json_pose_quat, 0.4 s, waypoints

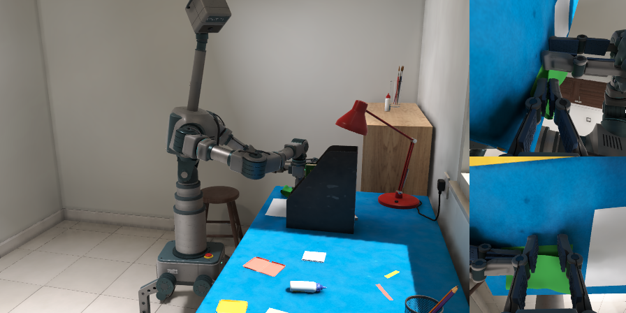R 547 -103 16, 0 2 -100, -16 -99 -2, 26. L 534 -46 16, -45 -85 -27, -14 -23 96, 2. Base. Camera 538 -2070 693, -14 96 -25, 99 14 -2
{"right": {"position": [0.547, -0.103, 0.016], "rotation": [0.008, -0.997, 0.081, 0.002], "gripper": 0.026}, "left": {"position": [0.534, -0.046, 0.016], "rotation": [0.587, 0.771, -0.200, -0.142], "gripper": 0.002}, "base": [0.000, 0.000, 0.000]}

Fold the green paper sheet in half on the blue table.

{"right": {"position": [0.548, -0.104, 0.013]}, "left": {"position": [0.534, -0.047, 0.020], "rotation": [0.582, 0.776, -0.200, -0.141], "gripper": 0.005}}
